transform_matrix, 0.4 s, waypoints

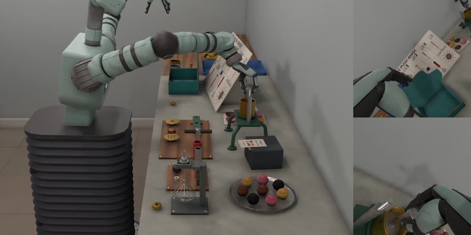R 661 -148 191, 3 -4 -100, 87 -50 4, 11, tips 13 28 104, 17 51 105, 3 51 104. L 294 399 390, 0 0 -100, -100 0 0, 81, tips 13 10 103, 18 -89 104, 3 -90 105. Base. Camera 420 -1921 827, -2 92 -39, 100 1 -1
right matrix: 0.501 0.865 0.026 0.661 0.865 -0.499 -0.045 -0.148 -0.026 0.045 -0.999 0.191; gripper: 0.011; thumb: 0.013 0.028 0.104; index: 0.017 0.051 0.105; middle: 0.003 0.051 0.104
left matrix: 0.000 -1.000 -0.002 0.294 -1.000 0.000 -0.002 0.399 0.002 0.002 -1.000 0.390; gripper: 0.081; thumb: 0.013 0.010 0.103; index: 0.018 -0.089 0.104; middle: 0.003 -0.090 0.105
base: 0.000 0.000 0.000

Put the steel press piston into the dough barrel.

right matrix: 0.500 0.865 0.025 0.661 0.865 -0.499 -0.044 -0.148 -0.025 0.044 -0.999 0.164; gripper: 0.000; thumb: 0.013 0.034 0.102; index: 0.017 0.045 0.103; middle: 0.003 0.050 0.104
left matrix: 0.000 -1.000 0.000 0.293 -1.000 0.000 -0.001 0.399 0.001 0.000 -1.000 0.390
base: 0.000 0.000 -0.001
